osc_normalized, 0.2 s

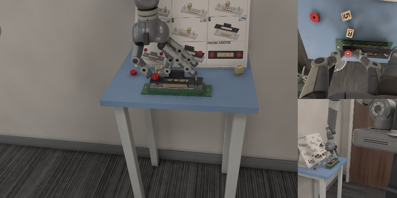R 543 -160 70, 0 0 -100, 23 -97 0, 22, tips 0 -21 177, 30 126 156, 0 24 179, -30 126 156. Base. Camera -114 -489 477, 72 40 -57, 41 -90 -11

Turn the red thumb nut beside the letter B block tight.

[-0.006, 0.000, -0.003, 0.003, 0.007, -0.688, 0.90, 0.000, 0.000, 0.000, 0.000, 0.000, 0.000, 0.000, 0.000, 0.000, 0.000, 0.000, 0.000, 0.000, 0.000, 0.000]
